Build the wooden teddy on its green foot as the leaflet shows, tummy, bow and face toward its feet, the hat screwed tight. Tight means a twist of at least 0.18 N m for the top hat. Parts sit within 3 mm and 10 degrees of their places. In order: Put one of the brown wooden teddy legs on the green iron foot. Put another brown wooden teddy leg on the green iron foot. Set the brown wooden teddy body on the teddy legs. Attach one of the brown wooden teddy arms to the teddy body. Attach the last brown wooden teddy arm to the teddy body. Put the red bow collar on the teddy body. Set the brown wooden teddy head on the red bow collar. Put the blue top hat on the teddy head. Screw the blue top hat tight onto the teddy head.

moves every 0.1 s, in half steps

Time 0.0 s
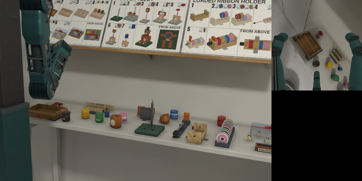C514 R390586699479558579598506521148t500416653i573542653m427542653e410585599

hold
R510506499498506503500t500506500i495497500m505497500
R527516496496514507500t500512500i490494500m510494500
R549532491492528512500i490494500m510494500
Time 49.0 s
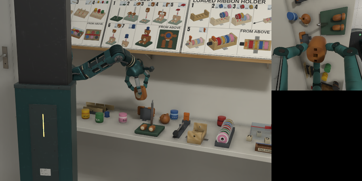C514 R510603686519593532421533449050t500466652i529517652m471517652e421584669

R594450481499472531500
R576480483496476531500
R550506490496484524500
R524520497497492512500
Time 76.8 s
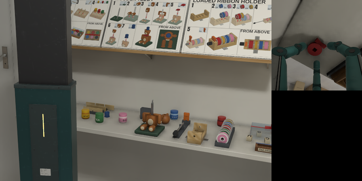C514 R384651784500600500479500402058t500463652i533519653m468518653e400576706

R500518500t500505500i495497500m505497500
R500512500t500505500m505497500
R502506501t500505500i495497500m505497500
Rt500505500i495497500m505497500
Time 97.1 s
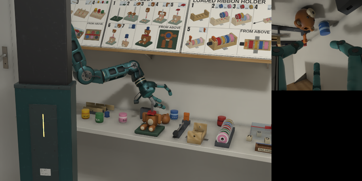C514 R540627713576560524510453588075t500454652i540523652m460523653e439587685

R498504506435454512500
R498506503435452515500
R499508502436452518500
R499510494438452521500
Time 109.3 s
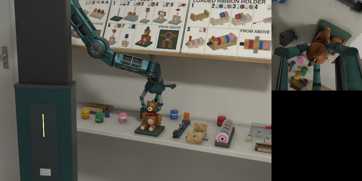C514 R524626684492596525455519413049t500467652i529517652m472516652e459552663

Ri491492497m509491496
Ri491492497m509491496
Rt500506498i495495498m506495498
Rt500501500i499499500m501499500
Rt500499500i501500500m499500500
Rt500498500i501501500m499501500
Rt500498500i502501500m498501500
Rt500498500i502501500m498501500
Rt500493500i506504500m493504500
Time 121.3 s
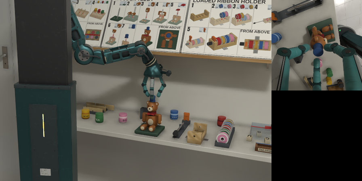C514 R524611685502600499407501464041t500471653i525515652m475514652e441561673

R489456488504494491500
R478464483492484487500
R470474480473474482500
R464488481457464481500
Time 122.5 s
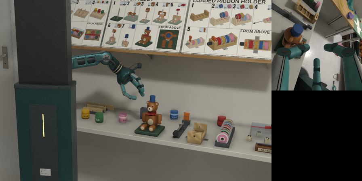C514 R506608674563559450458472414042t500471653i525515652m475514652e400566667

R481520492468470486500
R487516494475480491500
R491510496483488493500
R496506499492492497500
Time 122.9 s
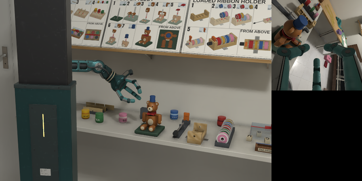C514 R504611672576544451470457415042t500471653i525515652m475514652e394565665

hold
hold
hold
B500500504
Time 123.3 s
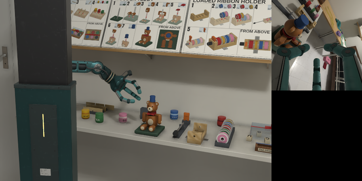C514 R503612673577543452471457415042t500471653i525515652m475514652e393564665

B500500516
B500500534
B500500550
R499500502 B500500561
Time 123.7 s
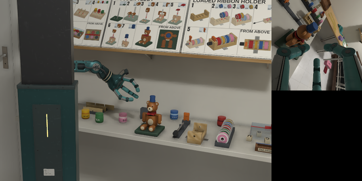C514 R501612683581543461481457412042t500471653i525515652m475514652e392565663

B500500566
R499500502 B500500566
B500500560
B500500549
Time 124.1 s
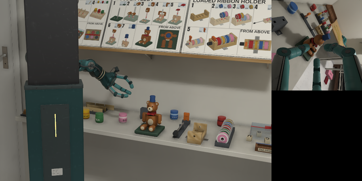C514 R493612700587543477498457410042t500471653i525515652m475514652e390565659

B500500534
R501500498 B500500517
B496500504
R501500498 B487500499
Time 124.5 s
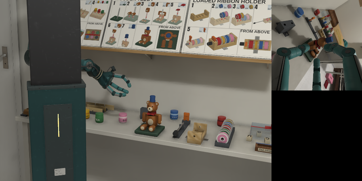C514 R490612703588543481502457410042t500471653i525515652m475514652e390565657

B474500498
B462500499
B452500499
B444500500
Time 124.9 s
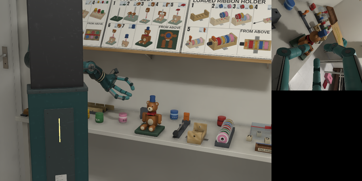C514 R496612685588543481502457410042t500471653i525515652m475514652e394565643

B439500500
B436500500
B436500499
B437500499
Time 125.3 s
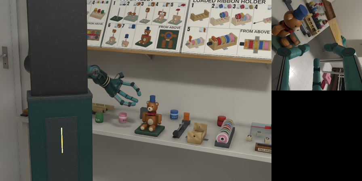C514 R503612659588543481502457410042t500471653i525515652m475514652e401565617

B442500500
B449500500
B458500500
B468500500
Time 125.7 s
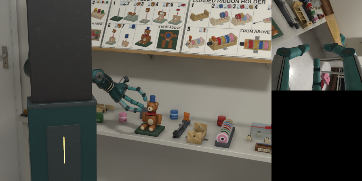C514 R509611638588543481502457410042t500471653i525515652m475514652e408564595

B480500500
B491500500
hold
hold
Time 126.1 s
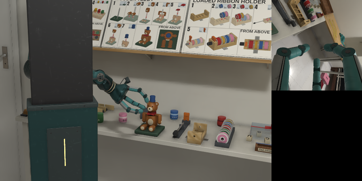C514 R510612634588543481502457410042t500471653i525515652m475514652e409564590

hold
hold
hold
R502498504492492497500
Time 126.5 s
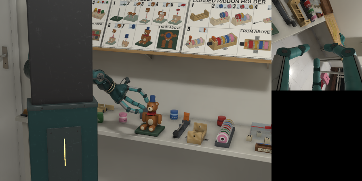C514 R510611635588543481502456410042t500471653i525515652m475514652e409565590

R502498511480480494500
R504496519467468492500
R507494526456458488500
R509492530449448486500
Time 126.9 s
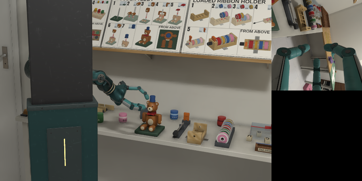C514 R512610640594533495519433428042t500471653i525515652m475514652e409565591

R509492530446444484500
R512488532444440483500
R511490534446438484500
R511490534447438482500
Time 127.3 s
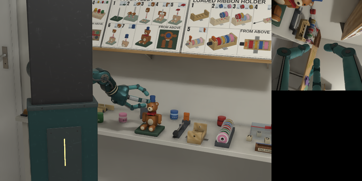C514 R514608648593525527532409473042t500471653i525515652m475514652e410565593

R513490535448438480500
R514490533450436481500
R513488530450436481500
R513488530453434481500
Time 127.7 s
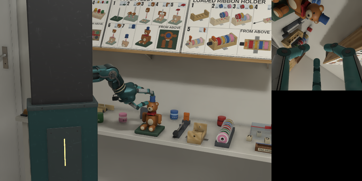C514 R516606655576529558519404522042t500471653i525515652m475514652e415566598

R515490532454434479500
R515490532456432480500
R512490532456432480500
R513488530458430480500
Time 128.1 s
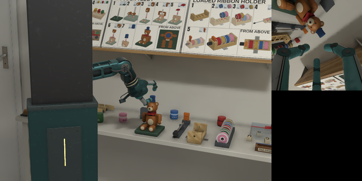C514 R519604663546542578486417553042t500471653i525515652m475514652e426567603

R513488530460430481500
R513490530462430482500
R513490530462428482500
R513490530462428482500
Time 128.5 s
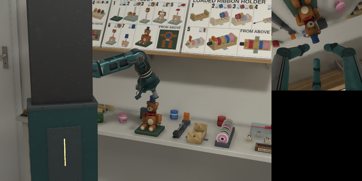C514 R521602669510561579445438556042t500471653i525515652m475514652e442564609

R513492530462428482500
R512494529462426485500
R509494530464426486500
R511496531464428486500
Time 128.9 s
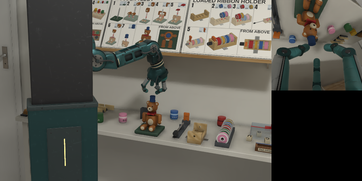C514 R522601675481581556414458531042t500471653i525515652m475514652e458558618

R509498530464428486500
R507502529464428486500
R506506528463428487500
R505510525466436490500
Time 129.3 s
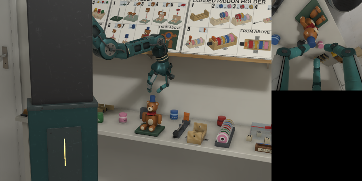C514 R524602680468593517405470491042t500471653i525515652m475514652e469548631

R503514524471446490500
R501516520475458491500
R502516516481468492500
R502524508488480497500
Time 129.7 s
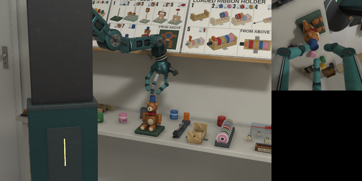C514 R524606683472596492410471468042t500471653i525515652m475514652e473540641

R501532503494492498500
R500534500
R500530500
R500518500
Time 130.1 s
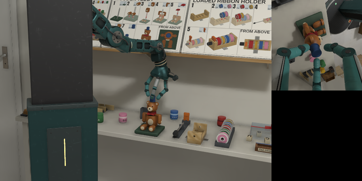C514 R524613683472596490410471467042t500471653i525515652m475514652e475537643

hold
R500500500
hold
Rt500503500i498499500m502499500
Rt500502500
Rt500506498i494496498m506496498
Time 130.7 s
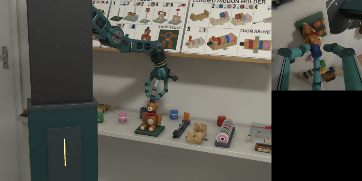C514 R524613683473596490410471467038t500473653i524514652m476514652e475537643

Rt500502500i497498500m502499500
Rt500504499i496498499m504498499
Rt500500501i501500501m500500501
Rt500502499i498499499m503498499
R499500502500498500500t500499501i501501501m499501501
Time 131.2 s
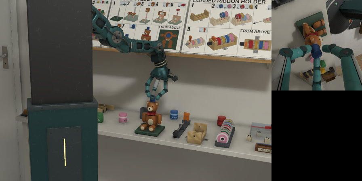C514 R524613683473596490410471467030t500477652i520512651m480512652e475537643

hold
hold
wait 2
Rt500506500i496498500m504498500
hold
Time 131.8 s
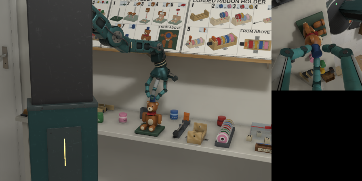C514 R524613684473596490410471466032t500476653i521512652m479512652e475536643

Rt500506500i496497500m504497500
Rt500501500i496497500m505497500
R498500499t500500499i495497500m500500499
Rt500505498i496498498m505497498
Rt500510496i492495495m509495495
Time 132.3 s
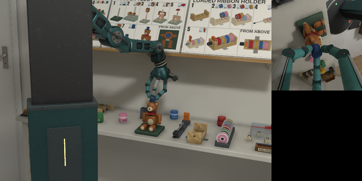C514 R524613684473596490410471466024t500479653i517510653m482511653e475537643

Rt500513495i489494493m513492493
R498500499500514500500t500510496i491495495m510494495
R499498497500536500500m510494495
R499498497500564500500m510494495
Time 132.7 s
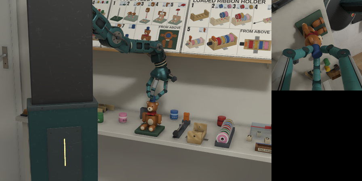C514 R524614684472596493407471478023t500481653i517510652m482510652e474537643

R498498496500588500500m510493495
R498498496502604501500t500510496i491494495m511493495
R498498496502610501500m511493495
R495498497499612502500t500511495i489494494m512493494
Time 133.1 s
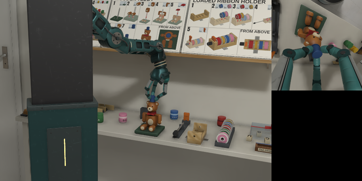C514 R524614683476595517421470554023t500481653i517510652m482510652e474538642

R495498497499614502500t500512495i488493494m513492493
R496498499500614500500m514491493
R496498499500612500500m514491493
R496498499500612500500m513491493
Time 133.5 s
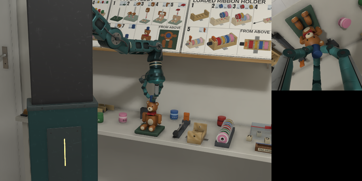C514 R524614683494596529478470593022t500481653i516509652m483510652e474538642

R496498502502612501500
R496498502502612501500
R498498503502612501500
R498498503500614500500
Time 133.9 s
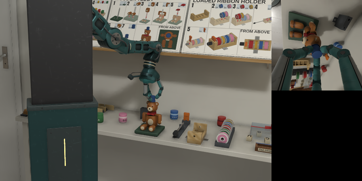C514 R523614683520595522563470572022t500481653i516509652m483510652e473538642

R499498504500614500500
R501498503502612501500
R501498503502612501500
R501498503502608501500
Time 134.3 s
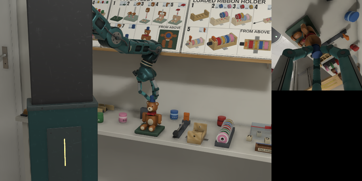C514 R523614684529596500596471502022t500481653i516509652m483510652e474537643

R502498501500596500500m513491493
R502498501500578500500i488492493m513491493
R502498501501558498500m513491493
R501498498501536498500m513491493
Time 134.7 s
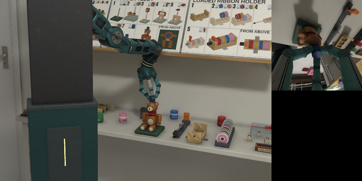C514 R524614684525596486583471453022t500481653i516509652m483510652e474537643

Rm513491493
R499498497500504500500m513491493
Rm513491493
Rm513491493
Rt500506498i494496497m507495497
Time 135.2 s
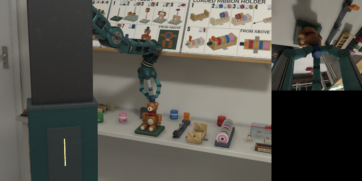C514 R524614684525596485582471450022t500481653i516510652m483510652e474537643

Rt500501500i500500501m501500500
Rt500499500i501500500m499500500
Rt500499500i501501500m499501500
Rt500498499i501501499m498501499
Rt500498499i502501499m497502499
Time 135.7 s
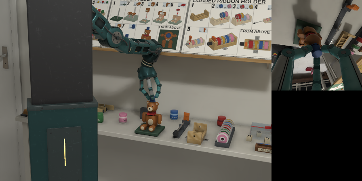C514 R524613684525596485582471450027t500478653i519511653m481511653e474537643

Rt500497499i503502499
R500500500i502501500
Rt500498500
hold
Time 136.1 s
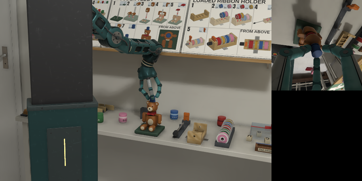C514 R524614684525596485582471450033t500475652i521512652m479512652e474537643

R500500500500486500500
R498500499500464500500m500500501
R499500497500440500500
R498500496500416500500
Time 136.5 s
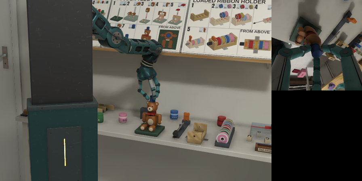C514 R524614684529596494593471480033t500475652i521512652m478513653e474537643

R499500494500400500500
R499500494500394500500
R501498498500394500500
R501500498500392500500
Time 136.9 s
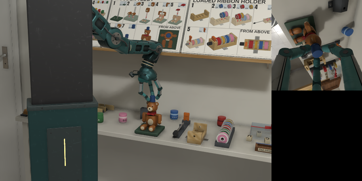C514 R524614683526596514585470543033t500475652i521512652m478512653e474538642

R503500499500392500500
R502500497498392499500
R503498499498392499500
R503500499500392500500
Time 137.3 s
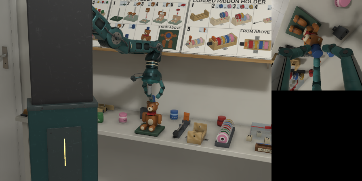C514 R524614683505595529518470594033t500475652i521512652m478512653e474538642

R503498502500392500500
R502500501498392499500
R502500501498392499500
R502500501500392500500
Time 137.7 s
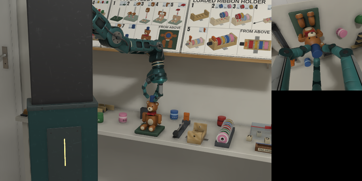C514 R524614683483596524444470578033t500475652i521512652m478512653e474537643

R502500504500398500500
R502500504500410500500
R501500503501426498500
R499500502501446498500
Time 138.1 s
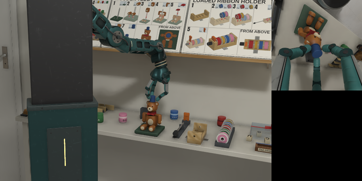C514 R524614683472596510409470530033t500475652i521512652m478512653e475536643

R500500500500466500500
R500500500500486500500
hold
R498500499500500500500
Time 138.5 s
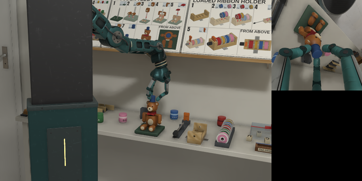C514 R524614683471596507407471521033t500475652i521512652m478512653e475537643

hold
hold
R500500500t500505500i496498500m505497500
hold
Rt500505500i496498500m505497500
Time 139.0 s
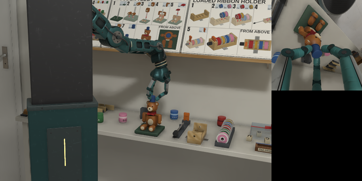C514 R524614683471596507407470521026t500479653i518511652m481511653e475537643

Rt500505500i496498500m501499499
Rt500500499i496498500
Rt500504498i496497498m507496497
Rt500507496i492495495m512493495
Rt500508497i491495495
R500500500500514500500t500508497
R498498499500536500500
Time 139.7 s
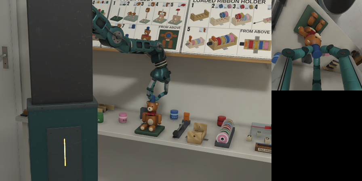C514 R524614683471596508408471524023t500480652i517510652m483510653e475537643

R498498496500564500500
R497498498500588500500
R497500498500604500500
R495500497500610500500
